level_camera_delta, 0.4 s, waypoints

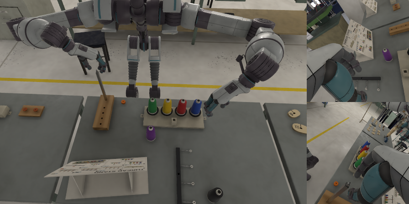R -315 746 756, 0 100 1, 100 0 -3, 40, tips 29 31 153, 29 84 155, 6 99 154. L 285 725 485, 0 100 -1, 89 0 45, 54, tips 22 -21 153, 34 -95 155, 9 -96 155. Base. Camera 1850, 0 81 58, 100 0 0

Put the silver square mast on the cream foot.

R500598506500500500499t500500500i501500499m500500500 L500499501500500500501t500500500i500500500m500500500 B500500500
